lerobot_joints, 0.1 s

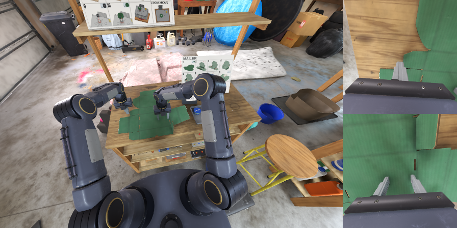R joints -12 57 8 79 -33 54 38, 542 -55 895, 1 0 -100, -1 -100 0, 59. L joints -2 61 0 56 -22 65 11, 634 195 907, 0 0 -100, 0 -100 0, 0. Torso joints 555. Base. Head -12 52. Camera 46 -15 1562, 61 -12 -79, -20 -98 0
{"right_j1.pos": -11.8, "right_j2.pos": 56.8, "right_j3.pos": 7.7, "right_j4.pos": 79.4, "right_j5.pos": -32.6, "right_j6.pos": 54.2, "right_j7.pos": 38.3, "right_grip.pos": 54, "left_j1.pos": -1.6, "left_j2.pos": 60.9, "left_j3.pos": -0.2, "left_j4.pos": 56.3, "left_j5.pos": -22.0, "left_j6.pos": 65.1, "left_j7.pos": 11.1, "left_grip.pos": 0, "t1.pos": 554.8, "forward.pos": 0.0, "left.pos": 0.0, "turn_left.pos": 0.0, "pan.pos": -11.6, "tilt.pos": 51.7}

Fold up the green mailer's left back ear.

{"right_j1.pos": -11.3, "right_j2.pos": 58.5, "right_j3.pos": 7.3, "right_j4.pos": 79.1, "right_j5.pos": -32.8, "right_j6.pos": 53.0, "right_j7.pos": 38.2, "right_grip.pos": 54, "left_j1.pos": -0.4, "left_j2.pos": 62.3, "left_j3.pos": -0.2, "left_j4.pos": 53.6, "left_j5.pos": -21.9, "left_j6.pos": 65.9, "left_j7.pos": 9.5, "left_grip.pos": 0, "t1.pos": 553.6, "forward.pos": 0.1, "left.pos": 0.1, "turn_left.pos": 0.0, "pan.pos": -11.5, "tilt.pos": 51.7}
